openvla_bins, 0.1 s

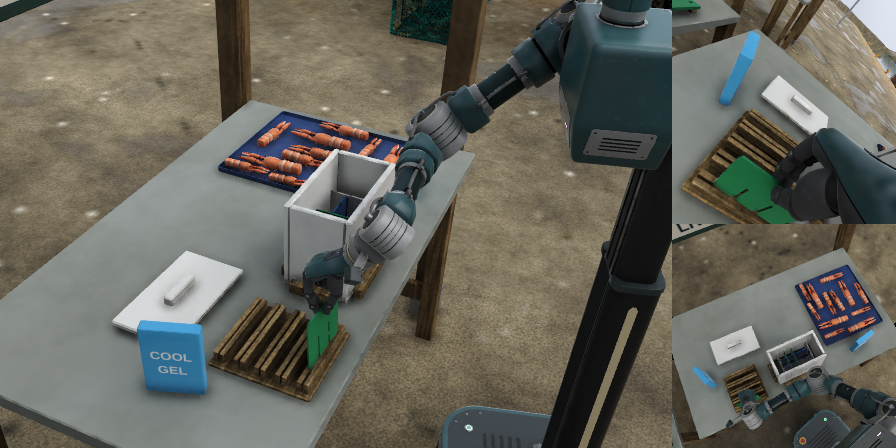R -25 154 1348, -4 82 58, -92 -26 30, 0, tips 15 40 125, 23 54 125, 7 53 126, -9 40 59, -21 40 54. Base. Camera 1063, 4 -81 -58

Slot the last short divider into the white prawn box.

129 113 117 128 128 128 0 128 128 128 128 128 128 128 128 128 128 129 127 128 129 127 128 128 128
